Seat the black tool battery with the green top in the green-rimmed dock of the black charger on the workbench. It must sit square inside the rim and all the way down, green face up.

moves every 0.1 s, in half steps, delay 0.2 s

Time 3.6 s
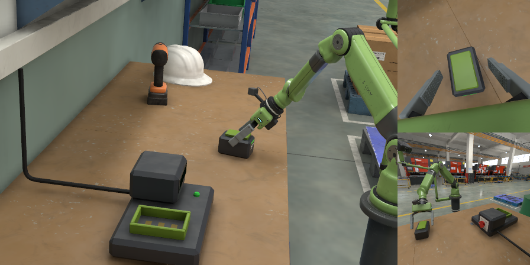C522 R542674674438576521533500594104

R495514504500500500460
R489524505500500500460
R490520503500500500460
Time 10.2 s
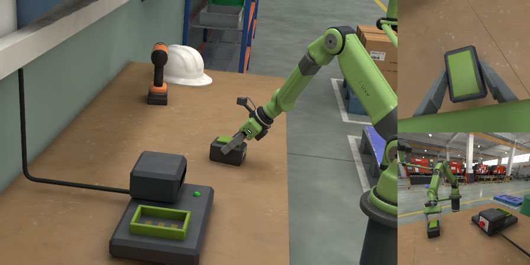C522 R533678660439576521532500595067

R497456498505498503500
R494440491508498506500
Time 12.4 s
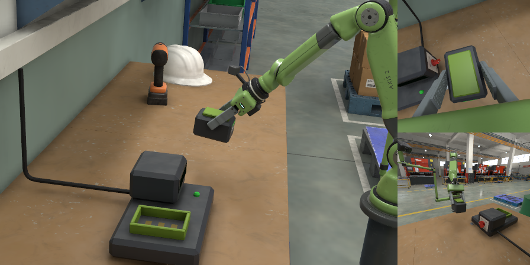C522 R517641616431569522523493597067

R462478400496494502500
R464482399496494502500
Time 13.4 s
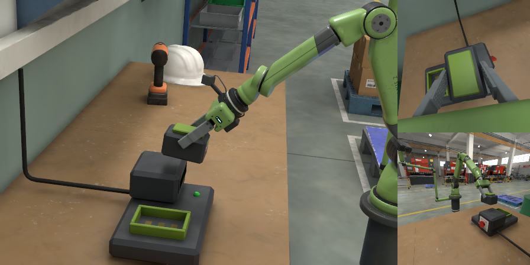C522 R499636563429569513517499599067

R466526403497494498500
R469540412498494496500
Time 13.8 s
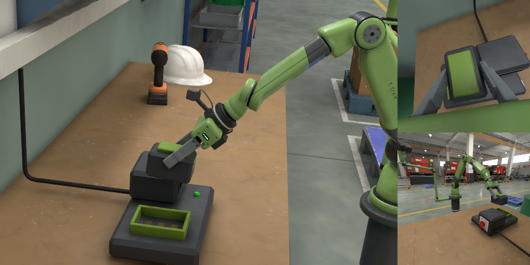C522 R492641543430571509514501599067

R494550481501498491500
R499538492502498494500
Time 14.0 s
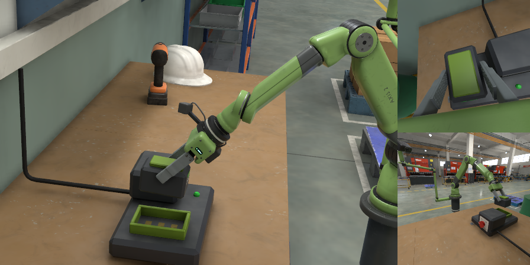C522 R490645537432573508513501599067

R501524498501500496500
R503514500
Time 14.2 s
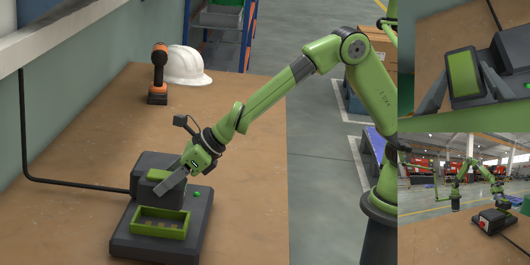C522 R489651535434575508512500599067

hold
hold
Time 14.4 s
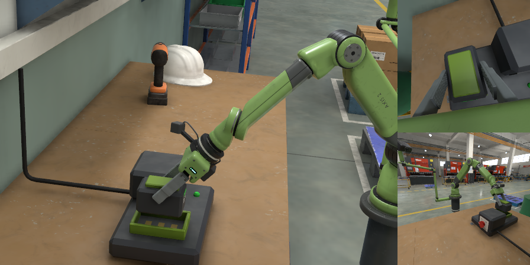C522 R489655534436576508512500599067

hold
R500506500
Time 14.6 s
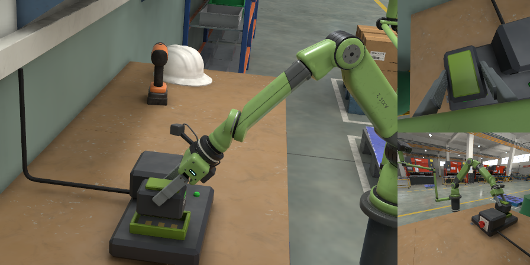C522 R489655534436576508512500599067

R503516500
R503522500
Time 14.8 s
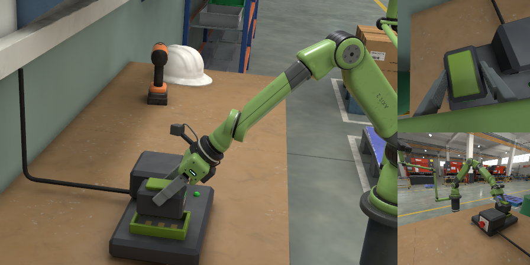C522 R489655534436576508512500599067

R503520500
R500522500500502500500
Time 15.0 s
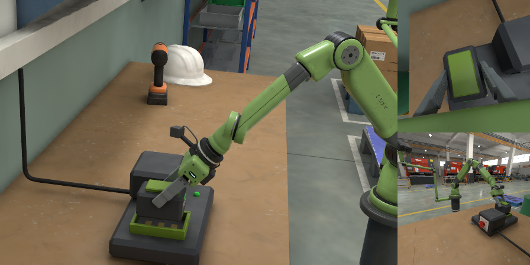C522 R489658534436576508512500599067

R500524500
R500522500
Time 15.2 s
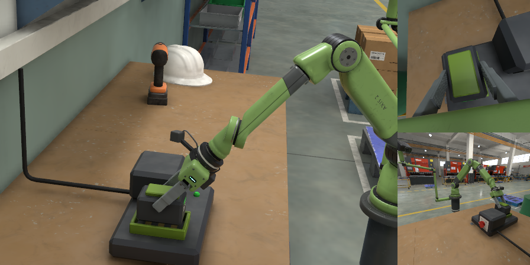C522 R490660534436576508512500599067

R500518500
R500512500
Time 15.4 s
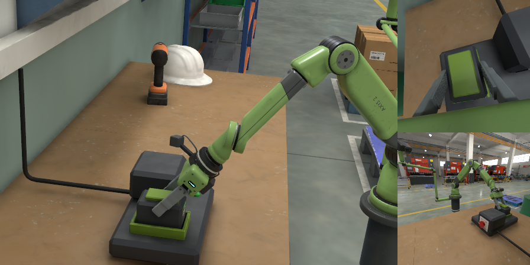C522 R489663534436576509513500599067

R500506500
hold
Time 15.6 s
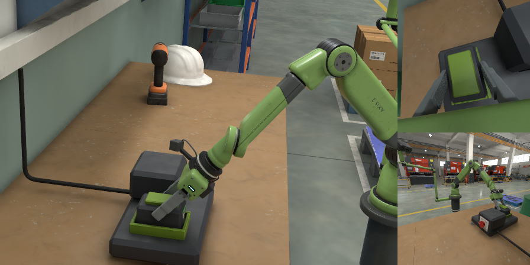C522 R489666534436576509513500599067

hold
R500506500500500500532
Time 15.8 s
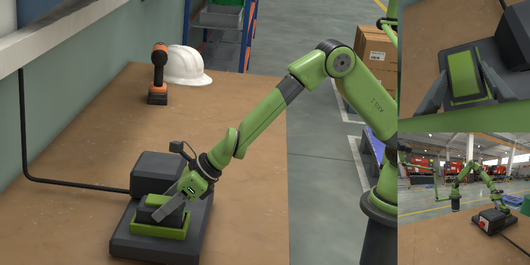C522 R489666534436576509513500599067

hold
hold
hold
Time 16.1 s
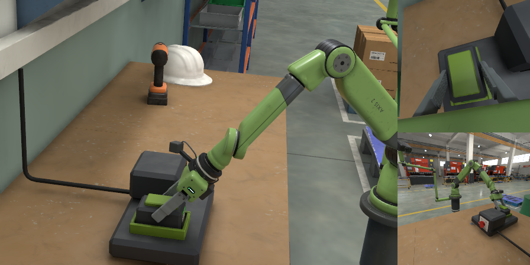C522 R489666534436577509513500599072

hold
hold
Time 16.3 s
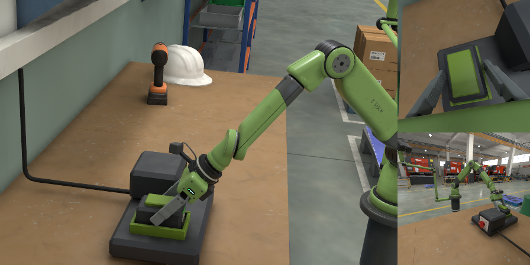C522 R489666534436576509513500599097

R502496501
R507482500
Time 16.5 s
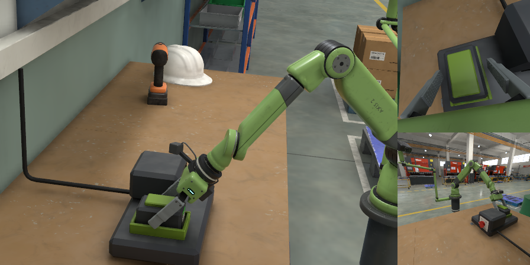C522 R489666534436576509513500599100

R514466498
R524450497
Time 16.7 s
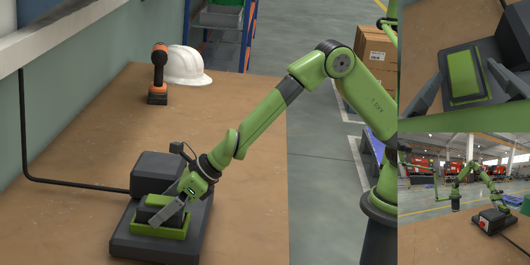C522 R490665534436576509513500599100

R532442496
R542434493
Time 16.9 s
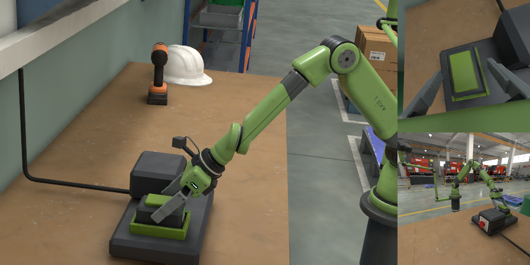C522 R492660534436576509513500599100

R546434493
R545440495
